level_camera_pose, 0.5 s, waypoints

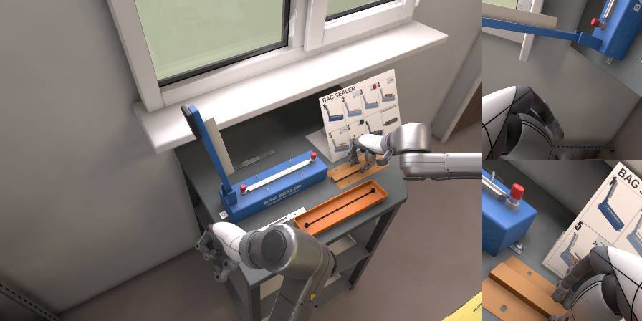R 338 768 670, -1 100 3, -48 -3 88, 15, tips 16 35 134, 25 66 136, 6 66 135, -11 44 66. L -97 634 290, -54 82 -21, 45 7 -89, 9, tips 17 -33 122, 19 -69 123, 6 -47 80, -11 -44 71. Base. Camera 1506, -4 73 68, 100 5 0
R585692417499600503452497588015t500500500i500500500m500500500r500500500 L476658322446582479545507411009t500500500i500500500m500500500r500500500 B500500500

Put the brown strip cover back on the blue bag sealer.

R585679418499600503453497588001t503528489i498485495m499486494r500502495 L476658322446581479546507411009i500501500r500500499
